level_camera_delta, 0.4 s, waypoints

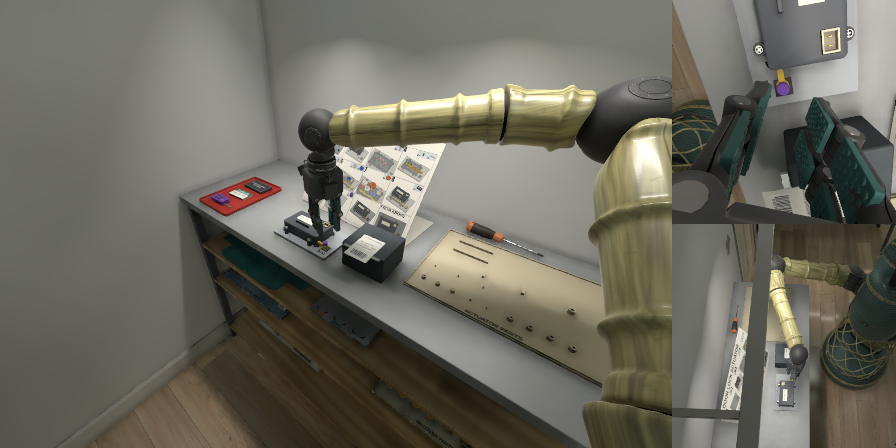R -25 388 589, 4 100 3, 91 -5 41, 32. Base. Camera 490, 0 55 83, 100 0 0

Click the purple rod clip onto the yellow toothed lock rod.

R505524500496449502500 B500500500
